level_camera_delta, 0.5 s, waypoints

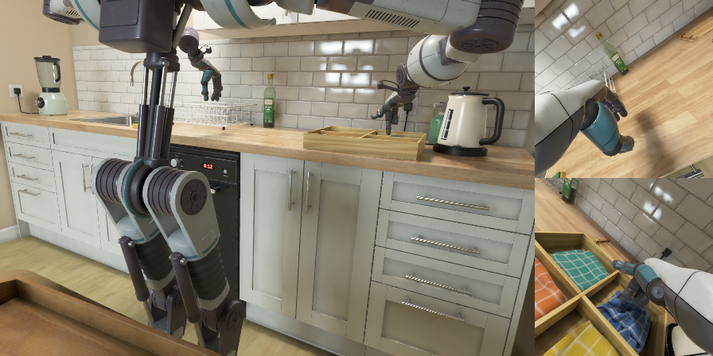R 478 148 1337, 2 99 13, 15 -13 98, 0, tips 81 107 104, 24 72 157, 9 54 93. L -248 45 1575, -1 100 0, -47 0 -88, 45, tips 21 -25 153, 30 -91 155, 6 -90 154. Base. Camera 1128, 1 25 97, 100 -3 0

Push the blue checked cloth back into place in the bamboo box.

R496529497500499499500t454447494i500499499m500500500 L500500500500500500499t500500500i500500500m500500500 B500500500
